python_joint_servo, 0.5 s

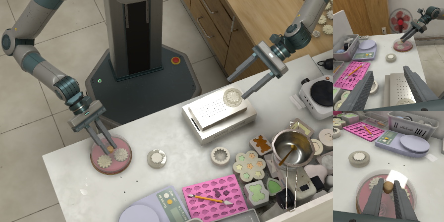R joints -8 38 -6 126 -143 52 2, 554 -286 812, 75 34 -57, 42 -91 0, 23. L joints 66 68 -78 117 -59 35 -52, 554 179 992, 22 -85 -49, -97 -25 0, 70. Torso joints 710. Base. Camera 1384 -390 2545, -46 17 -87, 32 95 2
right.servo_j([-0.141, 0.667, -0.096, 2.197, -2.503, 0.904, 0.035])
right.gripper.move(0.023)
left.servo_j([1.161, 1.187, -1.360, 2.035, -1.022, 0.617, -0.904])
left.gripper.move(0.070)
torso.move(0.710)
base.move(0.000, 0.000, 0.000)

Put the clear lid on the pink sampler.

right.servo_j([-0.132, 0.674, -0.092, 2.215, -2.497, 0.937, 0.050])
right.gripper.move(0.060)
